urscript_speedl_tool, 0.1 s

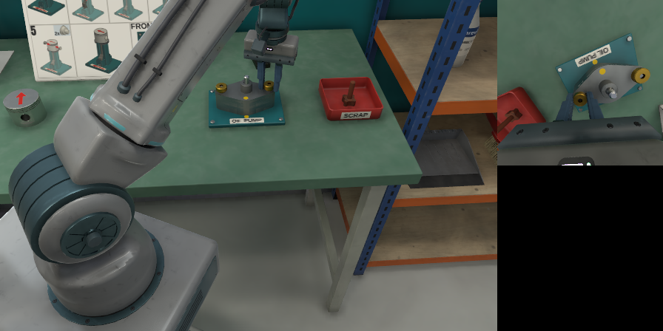R 50 555 788, 0 100 0, -97 -1 25, 25. Base. Camera 625, 0 73 69, 100 0 0

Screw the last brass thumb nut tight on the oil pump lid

speedl(in_tool([0.000, 0.000, 0.000, 0.01, -0.01, 1.50]), a=5)
rq_move(255)
set_base([0.000, 0.000, 0.00])
